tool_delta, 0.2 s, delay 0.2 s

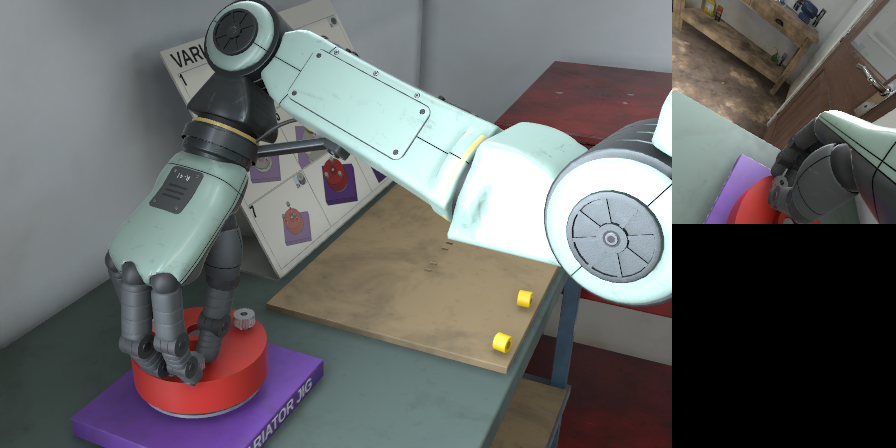R -122 387 554, 0 100 0, -56 0 -83, 11, tips 20 41 148, 30 71 150, 8 71 150, -13 50 69. Camera 1278, 0 43 90, 100 0 0

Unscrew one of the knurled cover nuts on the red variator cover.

R501500500500501530503t500498500i500501500m500503500r500499501
